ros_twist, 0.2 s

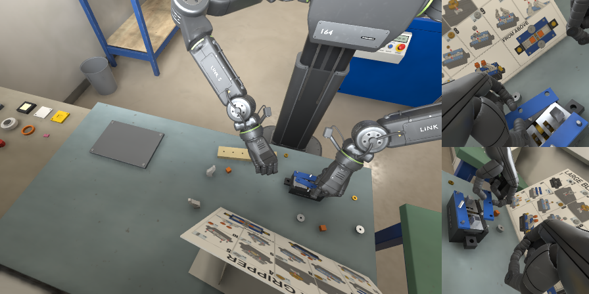R 526 -133 80, 13 18 -98, 69 69 22, 0, tips 14 34 90, 16 43 91, 6 36 58, -9 35 51, -18 34 47. L 536 7 67, -6 -17 -98, -98 22 2, 6, tips 15 -26 91, 16 -50 91, 5 -38 53, -9 -35 47, -18 -35 43. Base. Camera 855 -163 677, -52 -17 -84, -30 95 -1

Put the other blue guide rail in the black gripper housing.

right_twist: {linear: {x: 0.000, y: 0.000, z: 0.000}, angular: {x: 0.00, y: 0.00, z: 0.00}}
right_gripper: {position: 0.000}
right_thumb: {thumb_x: 0.000, thumb_y: 0.000, thumb_z: 0.000}
right_index: {index_x: 0.000, index_y: 0.000, index_z: 0.000}
right_middle: {middle_x: 0.000, middle_y: 0.000, middle_z: 0.000}
right_ring: {ring_x: 0.000, ring_y: 0.000, ring_z: 0.000}
right_little: {little_x: 0.000, little_y: 0.000, little_z: 0.000}
left_twist: {linear: {x: -0.009, y: 0.002, z: -0.017}, angular: {x: 0.38, y: -0.08, z: 0.52}}
left_gripper: {position: 0.000}
left_thumb: {thumb_x: 0.000, thumb_y: 0.000, thumb_z: 0.000}
left_index: {index_x: 0.000, index_y: 0.000, index_z: 0.000}
left_middle: {middle_x: 0.000, middle_y: 0.000, middle_z: 0.000}
left_ring: {ring_x: 0.000, ring_y: 0.000, ring_z: 0.000}
left_little: {little_x: 0.000, little_y: 0.000, little_z: 0.000}
cmd_vel: {linear: {x: 0.000, y: 0.000}, angular: {z: 0.00}}
